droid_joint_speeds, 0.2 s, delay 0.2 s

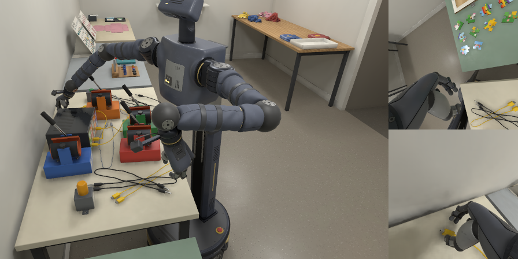R joints 53 74 -108 48 -112 24 -88, 373 -791 824, 10 2 -99, 16 -99 -1, 36, tips 15 22 125, 24 72 125, 6 72 125, -10 40 66, -21 39 60. L joints 91 70 -82 96 -80 112 -64, 440 373 1134, -23 -63 -74, 14 -78 61, 28, tips 15 -25 124, 24 -69 126, 6 -68 125, -10 -40 66, -22 -39 60. Torso joints 793. Base. Camera 886 941 1711, -59 -62 -52, -74 68 4

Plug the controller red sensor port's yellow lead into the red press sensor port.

[-0.07, -0.12, 0.07, -0.29, 0.42, -0.04, -0.45, 0.63, 0.000, 0.000, 0.000, 0.000, 0.000, 0.000, 0.000, 0.000, 0.000, 0.000, 0.000, 0.000, 0.000, 0.000, 0.000, 0.00, 0.00, 0.00, 0.00, 0.00, 0.00, 0.00, 0.71, 0.000, 0.000, 0.000, 0.000, 0.000, 0.000, 0.000, 0.000, 0.000, 0.000, 0.000, 0.000, 0.000, 0.000, 0.000, 0.000, 0.000, 0.000, 0.00]
